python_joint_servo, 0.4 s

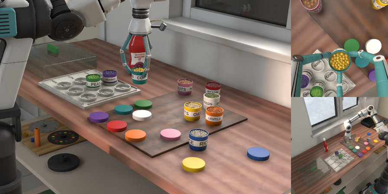R joints 28 119 -53 105 -69 64 49, 290 -576 1058, 0 0 -100, -53 85 0, 53, tips 0 -32 199, 29 17 200, -28 17 199. Torso joints 457. Base. Camera -1166 133 1603, 83 -42 -37, -44 -90 2
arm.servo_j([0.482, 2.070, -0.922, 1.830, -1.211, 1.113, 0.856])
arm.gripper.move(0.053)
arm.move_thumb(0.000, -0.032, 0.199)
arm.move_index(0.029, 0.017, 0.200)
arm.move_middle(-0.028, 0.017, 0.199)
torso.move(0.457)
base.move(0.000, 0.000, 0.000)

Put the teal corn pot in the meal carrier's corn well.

arm.servo_j([0.252, 1.808, -0.458, 1.815, -1.393, 1.316, 1.140])
arm.gripper.move(0.038)
arm.move_thumb(0.000, -0.021, 0.197)
arm.move_index(0.014, 0.008, 0.196)
arm.move_middle(-0.014, 0.008, 0.195)
